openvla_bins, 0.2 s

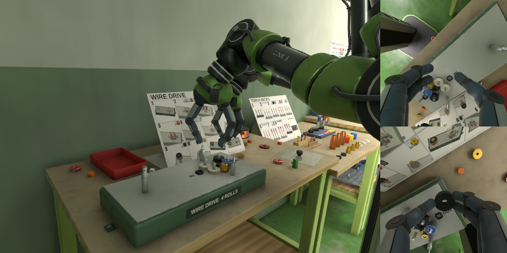R 134 22 851, -2 97 25, 96 -5 27, 28, tips 0 -23 145, 12 23 146, -12 23 147. L 50 30 581, -3 97 24, -99 -6 13, 37, tips 0 28 145, 12 -26 147, -12 -26 147. Base. Camera 360, 3 -97 -24

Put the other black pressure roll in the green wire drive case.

110 138 98 130 111 123 28 128 128 128 128 128 128 128 128 128 128 128 128 128 128 128 75 128 128 128 128 128 128 128 128 128 128 128 128
